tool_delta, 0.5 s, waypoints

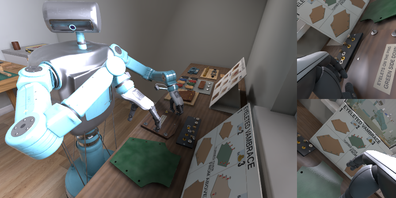R -15 366 473, 0 100 -1, 90 -1 -43, 96, tips 15 -12 123, 21 106 124, 4 106 125. L 166 533 775, -1 100 0, -55 0 83, 6, tips 18 -32 106, 18 -62 108, 7 -43 73. Base. Camera 569, 1 49 87, 100 -1 0

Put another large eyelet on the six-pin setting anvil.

R500500500t500500500 L473400501501499457499t500501500i501500500m499500501 B500500500
